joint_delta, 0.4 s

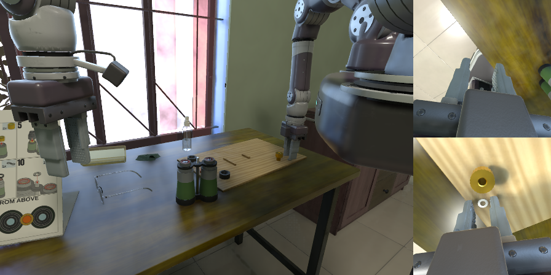R joints 52 50 40 97 1 -7 -97, 234 -410 32, -1 0 -100, 70 -72 -1, 24. L joints 14 30 30 85 0 36 0, 466 290 226, -1 -1 -100, 26 -97 0, 36. Torso joints 789. Base. Camera 133 481 382, 44 -84 -33, -88 -47 3

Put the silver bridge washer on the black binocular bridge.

R504527500477499495497500 B500500500
